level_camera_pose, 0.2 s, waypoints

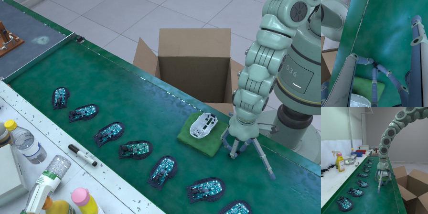R 198 889 497, 0 100 0, -94 0 -34, 18, tips 0 -16 192, 138 -45 166, 9 12 191, -9 12 191, -139 -45 165. Camera 1657, -7 78 62, 100 8 0
R550722374500600500406500466018t500500500i500500500m500500500r500500500l500500500

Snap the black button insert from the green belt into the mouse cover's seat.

R550722374500600500406500466009t500505500m497496500r503496500l501500500
